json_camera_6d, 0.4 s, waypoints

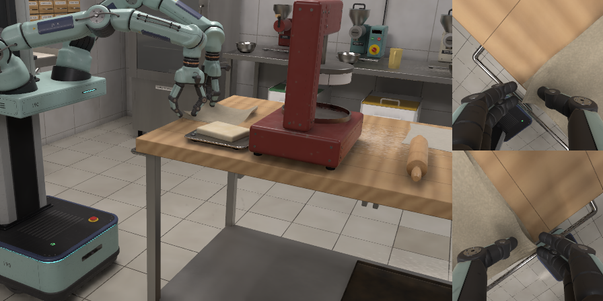R -153 -152 1865, -11 95 30, -91 3 -42, 38, tips 0 -31 176, 15 31 178, -15 29 178. L -71 -215 2057, -7 92 38, 42 37 -83, 37, tips 0 30 176, 15 -29 178, -15 -29 178. Camera 1384, 5 -94 -33
{"right": {"position": [-0.153, -0.152, 1.865], "rotation": [0.403, 0.321, -0.857, -0.908, 0.025, -0.418], "gripper": 0.038, "thumb": [0.000, -0.031, 0.176], "index": [0.015, 0.031, 0.178], "middle": [-0.015, 0.029, 0.178]}, "left": {"position": [-0.071, -0.215, 2.057], "rotation": [0.906, -0.098, 0.412, 0.417, 0.372, -0.829], "gripper": 0.037, "thumb": [0.000, 0.030, 0.176], "index": [0.015, -0.029, 0.178], "middle": [-0.015, -0.029, 0.178]}}

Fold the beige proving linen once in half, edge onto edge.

{"right": {"position": [-0.149, -0.152, 1.867], "rotation": [0.403, 0.323, -0.856, -0.909, 0.032, -0.416], "gripper": 0.027, "thumb": [0.000, -0.026, 0.176], "index": [0.015, 0.024, 0.178], "middle": [-0.015, 0.022, 0.178]}, "left": {"position": [-0.069, -0.212, 2.054], "rotation": [0.906, -0.099, 0.411, 0.415, 0.395, -0.819], "gripper": 0.030, "thumb": [0.000, 0.027, 0.176], "index": [0.015, -0.024, 0.178], "middle": [-0.015, -0.025, 0.177]}}
